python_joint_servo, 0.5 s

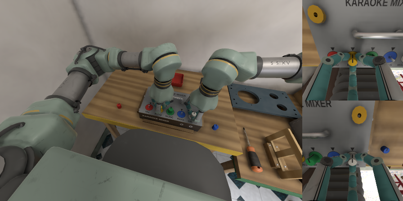R joints 103 30 -99 125 -113 98 4, 380 -98 76, 0 0 -100, -50 -87 0, 15, tips 0 -16 147, 13 7 146, -15 8 146. L joints 84 22 -77 122 -135 128 -7, 380 53 73, 0 0 -100, 50 -87 0, 16, tips 0 16 146, 13 -8 146, -15 -8 146. Torso joints 257. Base. Camera 99 19 486, 59 16 -79, 25 -97 0
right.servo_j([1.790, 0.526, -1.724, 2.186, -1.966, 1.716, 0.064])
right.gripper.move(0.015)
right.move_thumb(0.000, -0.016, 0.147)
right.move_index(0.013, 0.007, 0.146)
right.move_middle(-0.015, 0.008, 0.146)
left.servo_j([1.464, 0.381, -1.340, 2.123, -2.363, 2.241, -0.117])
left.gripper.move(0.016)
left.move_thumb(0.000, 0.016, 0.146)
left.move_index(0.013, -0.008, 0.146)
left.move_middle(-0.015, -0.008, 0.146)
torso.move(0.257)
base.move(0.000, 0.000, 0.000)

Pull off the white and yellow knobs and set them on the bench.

right.servo_j([1.819, 0.528, -1.707, 2.172, -1.934, 1.736, 0.039])
right.gripper.move(0.001)
right.move_thumb(0.000, 0.006, 0.135)
right.move_index(-0.010, -0.007, 0.129)
right.move_middle(0.009, -0.006, 0.130)
left.servo_j([1.445, 0.386, -1.356, 2.120, -2.379, 2.223, -0.116])
left.gripper.move(0.000)
left.move_thumb(0.000, -0.003, 0.135)
left.move_index(-0.011, 0.006, 0.129)
left.move_middle(0.012, 0.006, 0.129)
